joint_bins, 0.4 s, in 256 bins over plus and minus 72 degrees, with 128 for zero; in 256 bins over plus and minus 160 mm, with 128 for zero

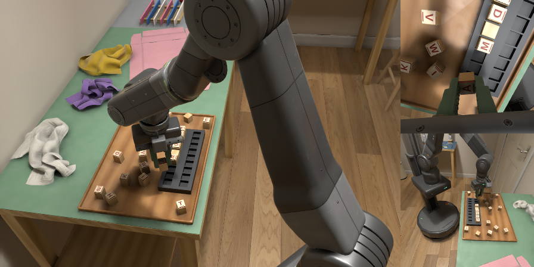R joints -20 36 92 0 52 41, 521 97 884, -1 0 -100, -37 -93 0, 21. Torso joints 415. Base. Camera -50 338 1552, 61 -39 -69, -58 -82 -5

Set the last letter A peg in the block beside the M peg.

134 130 127 128 127 158 0 128 128 128 128
